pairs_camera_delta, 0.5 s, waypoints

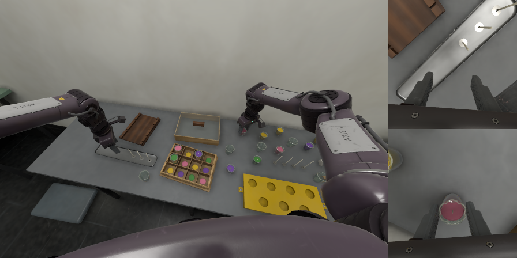R 298 6 839, 0 61 79, -89 36 -27, 41. L -382 83 686, 0 62 79, 45 70 -55, 58. Base. Head -9 52. Camera 1561, 0 -62 -79

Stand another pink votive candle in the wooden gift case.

R: position x=-11 y=-31 z=-50 grip=-5 | L: position x=+0 y=+0 z=+0 rotation rx=+0.0 ry=+0.1 rz=-0.1 | base forward=+0 left=+0 turn_left=+0.0 | head pan=+0.1 tilt=+0.0
